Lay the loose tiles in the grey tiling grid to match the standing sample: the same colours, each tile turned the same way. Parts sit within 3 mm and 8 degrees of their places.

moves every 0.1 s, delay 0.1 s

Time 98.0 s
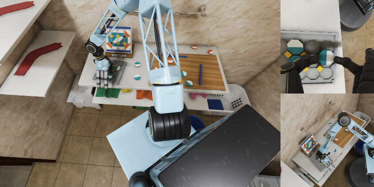C561 R440703403512599491475494403041t500465658i530618662m500529661r470619662e509551389

R493503501501499501500r500500499
R498501501
hold
hold
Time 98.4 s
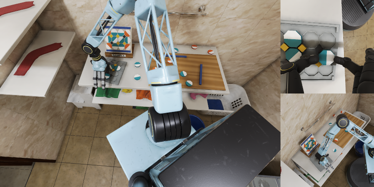C561 R435704404512599492476495403041t500465658i530618662m500529661r470618662e505553390

hold
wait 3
R500501500
R499503499500501500500
R499504499
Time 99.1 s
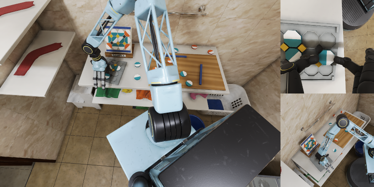C561 R435705404512599492476495403041t500464658i530618662m500529661r470618662e505553390

R499504500500501500500
R500504500
R500504500
hold
